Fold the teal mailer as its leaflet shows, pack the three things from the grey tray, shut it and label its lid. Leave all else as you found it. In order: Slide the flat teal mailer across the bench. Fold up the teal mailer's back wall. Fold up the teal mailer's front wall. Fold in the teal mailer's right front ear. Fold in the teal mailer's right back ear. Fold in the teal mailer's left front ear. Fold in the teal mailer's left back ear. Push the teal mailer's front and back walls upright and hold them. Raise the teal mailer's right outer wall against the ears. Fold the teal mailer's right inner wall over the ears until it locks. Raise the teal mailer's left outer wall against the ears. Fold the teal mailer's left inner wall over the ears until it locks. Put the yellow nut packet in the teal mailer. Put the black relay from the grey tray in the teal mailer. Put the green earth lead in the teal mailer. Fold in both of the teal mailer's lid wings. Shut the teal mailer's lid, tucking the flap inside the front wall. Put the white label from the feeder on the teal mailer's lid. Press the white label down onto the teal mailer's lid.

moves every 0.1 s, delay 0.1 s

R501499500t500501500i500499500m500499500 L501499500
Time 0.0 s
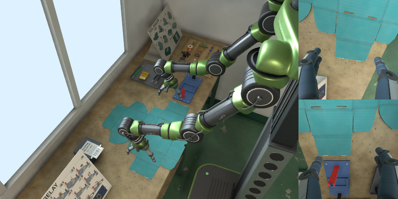C548 R532836561500600500407500537126t500425646i512574647m488574647e590748537 L487836451500600500593500462126t500575645i512426647m488426647e547747432

R495495502499496503500t500509500i500491500m500491500 L497496505503496502500
R485489506498491508500t500512500i500488500m500488500 L492492512508491504500
R477481509496486512500t500511500i500489500m500489500 L487487519512486506500
R474476511496483514500t500510499i500490499m500490499 L486483522514484506500
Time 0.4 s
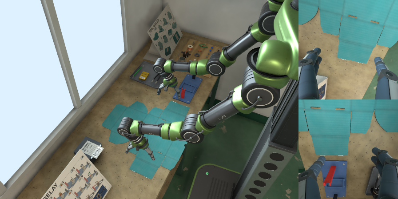C548 R529834562495600498405496531111t500435646i512563647m488563647e590748537 L485834454497600505595504468126t500575645i512426647m488426647e547748431

R474471511495482514500t500511500i500489500m500489500 L486479523514483506500
R475469510495482514500t500511500i500489500m500489500 L488477523514483506500
R476466509495482514500t500512500i500488500m500488500 L488474523515482506500
R476464509495482514500t500511500i500489500m500489500 L489473523515483506500
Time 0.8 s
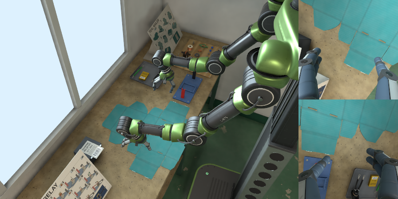C548 R519824566480597489403481511086t500448646i512551647m488551647e590747538 L479827462487597520598515490126t500575645i512426647m488426647e549749429

R477462509495482514500t500503500i500498500m500498500 L490471523515483506500
R478461509495482513500t500511499i500492499m500492499 L490470523515483505500
R479460508495482513500t500502500i500498500m500498500 L491470522515482505500
R479458508495482513500t500511498i500491499m500491499 L491469522515483505500
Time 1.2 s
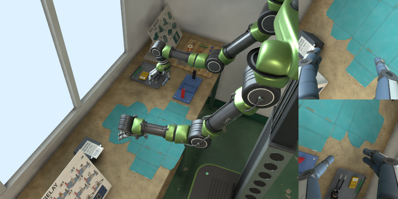C548 R511811569468592478407465492067t500458645i512542646m488542646e590746541 L475817471475591533597521514126t500575645i512426647m488426647e554752427

R479457508495482513500t500499500i500500501m500500501 L491469522515483505500
R479457508495482513500t500498500i500501500m500501500 L491467523515483505500
R479458508495482513500 L492468522516483505500
R479459509496482513500 L492467522516483505500
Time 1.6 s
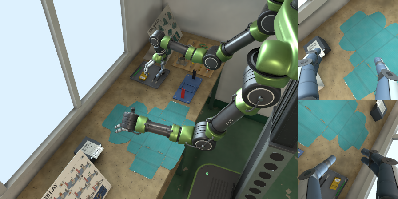C548 R503796571460584464417450475064t500459645i512540647m488540647e586743544 L471806479462583542590522538126t500575645i512426647m488426647e559754425

R479459509496482513500 L492467522516483504500
R479459508496482513500 L491466523515483504500
R479459508496482513500 L491467522515483504500
R479459508496482513500 L491467522515483505500
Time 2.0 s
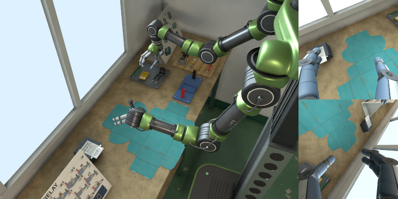C548 R495782574457576451433437461066t500458645i512541647m488541647e581738550 L468795487449573547579517559126t500575645i512426647m488426647e564756425

R479459508495481513500 L492467522516483505500
R479459507495482513500 L492467522516483505500
R484467506497486511500 L492466522516483504500
R492480503 L492466522516483504500
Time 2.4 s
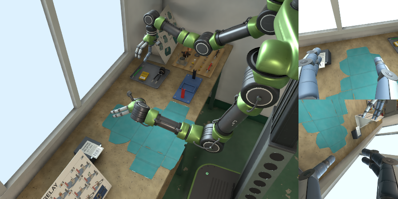C548 R487768577459566437454426452066t500458645i512541647m488541647e575729556 L464783495436561547564508577126t500575645i512426647m488426647e569757425

L492466522516483504500
R501497499500499501500 L492466521516484505500
L494473516513487504500
L497484509
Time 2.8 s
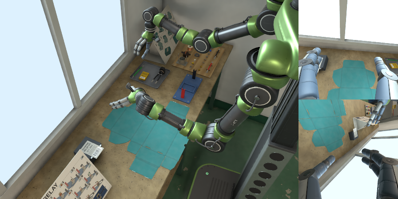C548 R486764578459564435459424450066t500458645i512541647m488541647e573727558 L460771503424549543547495588126t500575645i512426647m488426647e571758426

hold
hold
hold
hold
hold
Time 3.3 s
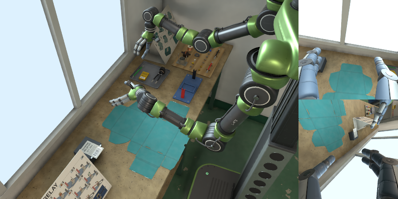C548 R486765578459564435459424450066t500458645i512541647m488541647e573727558 L460768505422546542543492590126t500575645i512426647m488426647e572758426

hold
R502499498 L502499498
hold
hold
R501498498
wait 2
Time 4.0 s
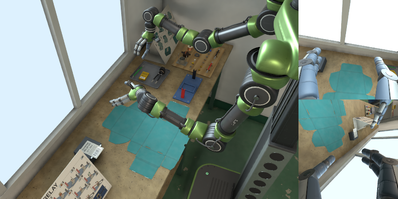C548 R486764577459564435459424450066t500458645i512541647m488541647e573727558 L460768504422546542543492590126t500575645i512426647m488426647e572758426

B499501500
B493506497
B482514493
R503498496500500500500 B471524489
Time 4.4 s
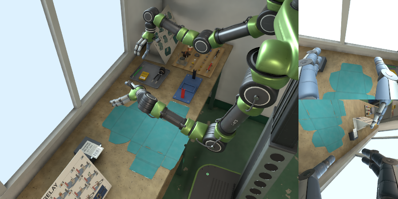C548 R487765577459564435459424451066t500458645i512541647m488541647e574727557 L461769504422547542544492590126t500575645i512426647m488426647e573758425

B462532486
B456537484
R503496494 B454538484
B457536484
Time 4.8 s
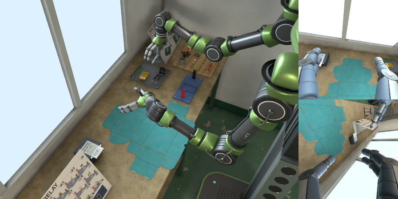C548 R503764562456564437457424452066t500458645i512541647m488541647e587728541 L474768491424546546548492588126t500575645i512426647m488426647e581758410

B463531486
B472523489
B483514493
hold
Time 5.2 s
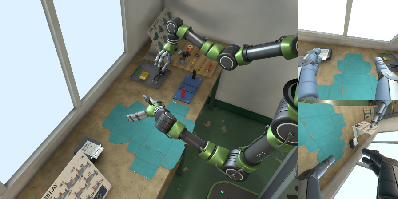C548 R516764549454564439455424454066t500458645i512541647m488541647e600726525 L484768479426546549551491586126t500575645i512426647m488426647e588758394

hold
hold
hold
hold
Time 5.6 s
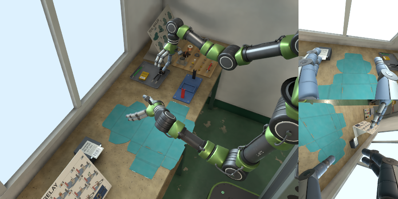C548 R515765551454564438454424454066t500458645i512541647m488541647e601726524 L483769481426547549551492586126t500575645i512426647m488426647e588758392

hold
hold
hold
hold
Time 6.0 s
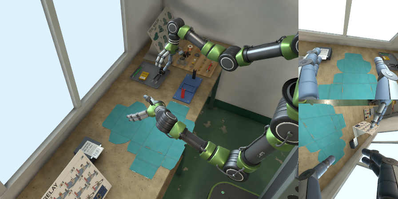C548 R517764550454564439455424454066t500458645i512541647m488541647e602727523 L484768479426546549551492586126t500575645i512426647m488426647e589758392

hold
hold
hold
hold
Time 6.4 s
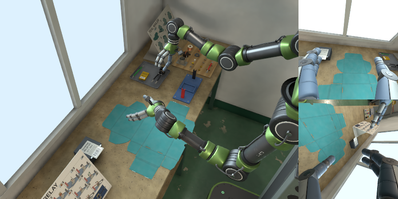C548 R516764551454564439455424454066t500458645i512541647m488541647e601727523 L484769480426546549551492586126t500575645i512426647m488426647e589758392

R502500498 L501500498
R501504499e498502501 L501504499e498504501
R500509499e498507501 L500509499e498509501
R500514499e498513501 L500514500e498515501
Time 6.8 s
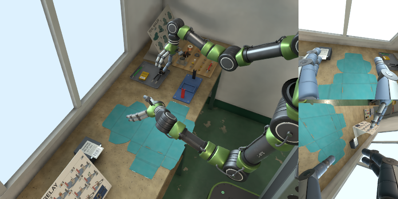C548 R516765550454564439455424454066t500458645i512541647m488541647e602727523 L484769480426546549551492586126t500575645i512426647m488426647e589758392

R501518499e498518501 L500519500e498520501
R501523499e499522501 L501523499e498523501
R501527499e499524501 L502528499e499525501
R501530499e499524501 L501530498e499526500
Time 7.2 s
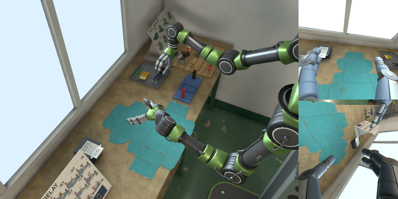C548 R516773550454564439455424454066t500458645i512541647m488541647e601733523 L484777480426546549551492586126t500575645i512426647m488426647e589764392

R501529499e499524501 L501530499e499526501
R501527499e499524501 L501527499e498526501
R501525499e499524501 L501525499e498526501
R501525499e499524501 L501525499e498526501
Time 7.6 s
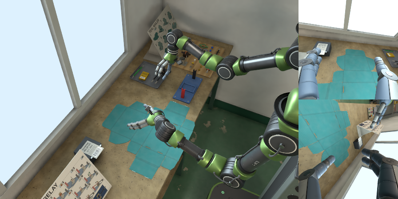C548 R516783550454564439455424454066t500458645i512541647m488541647e602743523 L484787480426546549551492586126t500575645i512426647m488426647e589774392

R501525499e499524501 L501525499e498526501
R501526499e498524501 L501526499e498526501
R501524499e498524501 L501525499e498526501
R501525499e498524501 L501526499e498526501
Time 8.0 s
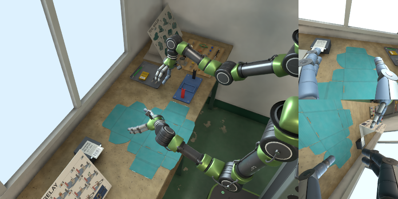C548 R516792550454564439455424454066t500458645i512541647m488541647e602752523 L484796480426546549551492586126t500575645i512426647m488426647e589783392

R501524499e498524501 L501524499e498526501
R501526498e499524501 L500525499e498526501
R501525498e499524501 L500525499e498525501
R501524499e498523501 L500524499e498525501
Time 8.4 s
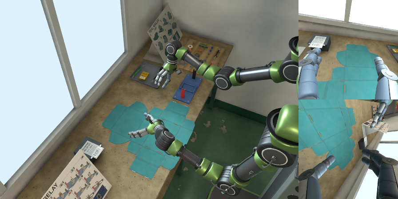C548 R516802550454564439455424454066t500458645i512541647m488541647e602761523 L484806480426546549551492586126t500575645i512426647m488426647e589792392

R501524499e498523501 L501525499e498525501
R501523499e498523501 L501524499e498525501
R501524499e499524501 L501525499e499525501
R501525499e499524501 L501525499e498525501
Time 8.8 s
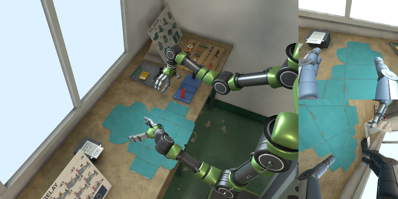C548 R516810550454564439455424454066t500458645i512541647m488541647e602770523 L484814480426546549551492586126t500575645i512426647m488426647e589801392

R501525499e499524501 L501525499e498525501
R501525499e498524501 L501525499e498525501
R501525499e498524501 L501525499e498525501
R501524499e498524501 L501524499e498525501
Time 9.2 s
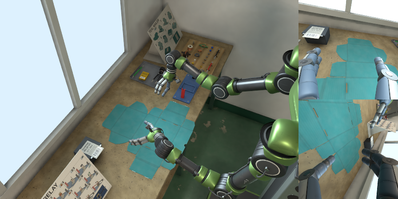C548 R516819550454564439455424454066t500458645i512541647m488541647e602779523 L484824480426546549551492586126t500575645i512426647m488426647e589810392

R501524499e498524501 L501525500e498525501
R501524499e498524501 L501524500e498525501
R501524499e498524501 L501524499e498525501
R501523499e498523501 L500523499e498525501
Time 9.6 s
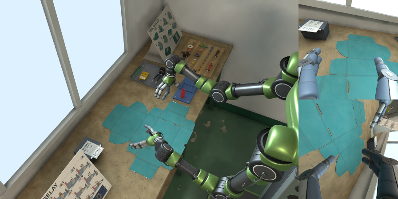C548 R516828550454564439455424454066t500458645i512541647m488541647e602788523 L484832480426546549551492586126t500575645i512426647m488426647e589819392

R501521499e498523501 L500521499e498525501
R500517499e498521501 L500517499e497523502
R500512499e498515501 L501512499e498517501
R501506499e498508501 L501507499e498510501
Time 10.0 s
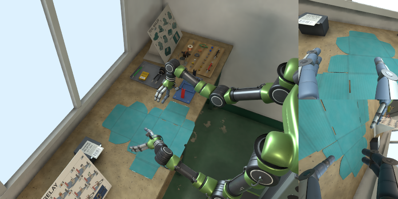C548 R516836550454564439455424454066t500458645i512541647m488541647e601797523 L484840480426546549551492586126t500575645i512426647m488426647e589828392

hold
hold
hold
hold
R498518501 L499517501
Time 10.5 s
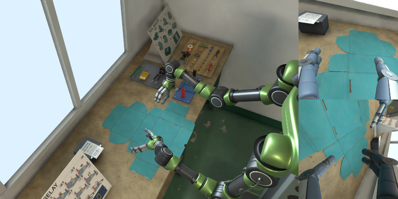C548 R516837550454564439455424454066t500458645i512541647m488541647e601799523 L484841480426546549551492586126t500575645i512426647m488426647e589830392

R496533502 L497531503
R497535500 L498534503
R499525499 L500525502
R501517497 L503517500
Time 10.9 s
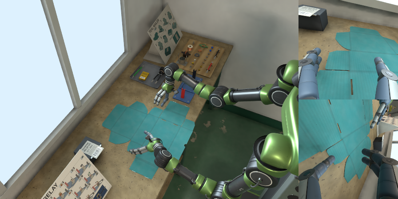C548 R515845551454564438455423454066t500458645i512541647m488541647e601798524 L483849481426546549551492586126t500575645i512426647m488426647e589830392

R503513496 L505513499
R505508494 L507508499
R507504492 L509504497
R512502486500501500500 L512501491
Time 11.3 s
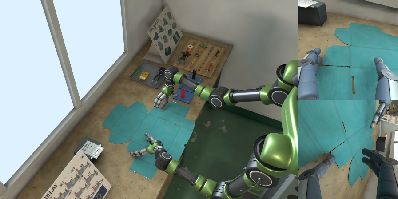C548 R516850550454564439455424454064t500460645i512541647m488541647e602800523 L484854481426546549551492586126t500575645i512426647m488426646e590831392

R517502480t500496501 L515501484500501500500
R521501475t500495501 L517501478
R523501473499502500500t500494501 L518501476501502499500
R523501472t500493501 L518501476
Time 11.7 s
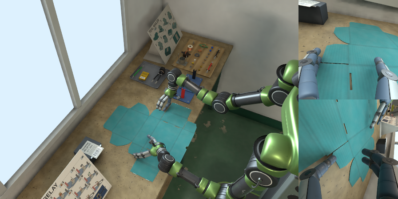C548 R520850545453564440455424454063t500462645i512541647m488541647e607807518 L489854477426546549552493585126t500575645i512426647m488426646e594832389

R523502473499502499500t500493500 L518501476501501499500
R522502473499501499500t500492500 L518501476501501499500
R522502473499502499500 L518501476501501499500m500501500
R522502472t500491500 L518501476501502499500
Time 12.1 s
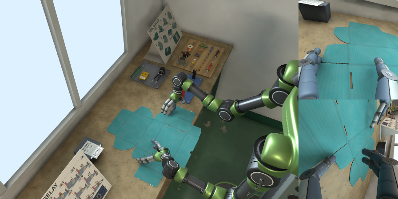C548 R528850536452565441453424455063t500461645i512541647m488541647e615816511 L495854469427546551554493584126t500575645i512426647m488426647e602833384

R521500474 L517499477
R510490486499498500500 L509490480500498499500
R497481499498495501500t500491500 L505481486500495499500m500499500
R487480506497491505500 L518482495499496501500
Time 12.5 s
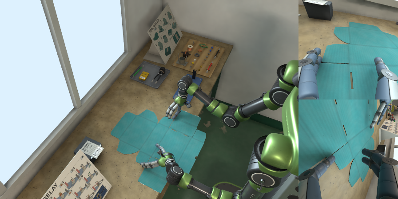C548 R534849528451565441453424455067t500457645i512541647m488541647e621821505 L500854461428546552555492583126t500575645i512426647m488427647e608833380

R483486507495488510500t500502500 L541491502497498502500
R484492505494486514500t500506500 L558499506496499502500
R485494504493485516500 L565501507496500502500
R484495504494485517500 L566502508496500503500
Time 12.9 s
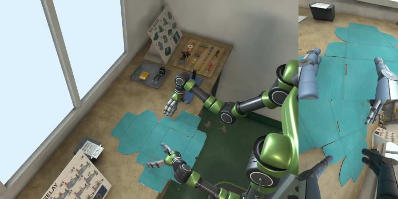C548 R528844530454557432466418454070t500454645i512541647m488541647e616817510 L511850461426547548552495585126t500575645i512426647m488426646e617832375

R483496504494485516500 L565503508496500503500
R482496504494485516500 L565503508496500503500
R482496504494485516500 L565503508496500502500
R483496504494485516500 L565503508495501502500
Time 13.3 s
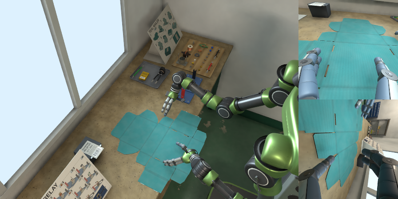C548 R523842532459543420492410457067t500457645i512541647m488541647e612812516 L533851463424547545551502586126t500575645i512426647m488426646e626829361

R484496503494486515500 L561502507496501502500
R489496502496491511500 L543501505
hold
L507500501
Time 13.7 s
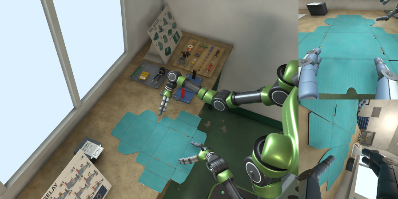C548 R517841533467529410515408464067t500457645i512541647m488541647e605804522 L554852466423547543552507585126t500575645i512426647m488426646e621826347

hold
hold
R502506501 L501507499500502500500
R503513503500501500500 L501514499500503500500
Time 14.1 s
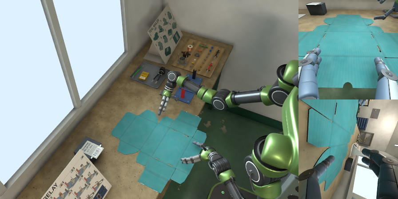C548 R517841533467529410517408464067t500457645i512541647m488541647e605803522 L556852466423547543552507585126t500575645i512426647m488426646e620826346

R504518504500502500500 L500517499
R504517504500503500500 L501515500
R503512502 L501514500
L501513499
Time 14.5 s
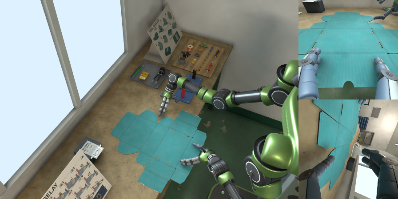C548 R518846534465529411516408464067t500457645i512541647m488541647e606804523 L556856466424547545554507584126t500575645i512426647m488426646e621826346

L501510499
R500499497 Lm500501500
R499500483498499501500 L501502499500500500500
R499501467495498501500
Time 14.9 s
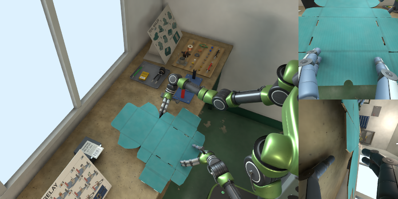C548 R518848535464529411515408464067t500457645i512541647m488541647e606804523 L556860466424547545554507584126t500575646i512426647m488425646e621826347

R498501456493497502500
R499501455493497502500 L501499499
R499502466494498502500 L501495500m500501501
L500490500m500502501
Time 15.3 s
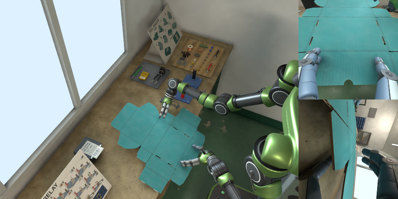C548 R517847522466523409518406470066t500458645i512541647m488541647e608809517 L556860466424547545554508584126t500575646i512426647m488425646e621826347

R501503493497499500500 L500485500
R501503497t500499500 L497483502
L486486512502501504500m500500501
Rt500498500 L473490523504501507500m500499500
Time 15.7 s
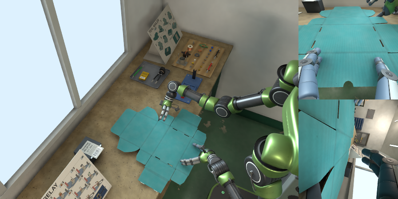C548 R517847518467522408519406471066t500458645i512541647m488541647e608810515 L556856466424547545554507584126t500575646i512426647m488427647e621826347

L464493531506501509500
L460495534507501510500
L461500534507501511500
L464506532506501511500
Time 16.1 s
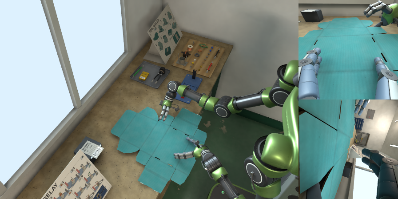C548 R517847518467522408519406471066t500458646i512541647m488541647e608810515 L545853476421537548554508584126t500575646i512426647m488426647e619829358

L474511522504500508500
L486514511
L495516503501500501500
L498517501
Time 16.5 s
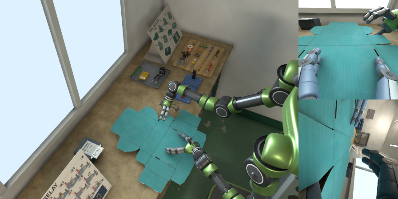C548 R517847518467522408519406471067t500457646i512541647m488541647e608810514 L535855485418526551554508584126t500576645i512426647m488426647e615832368

L499516500
Lm500501500
Rt500503499
Rt500504499 Lm500502500
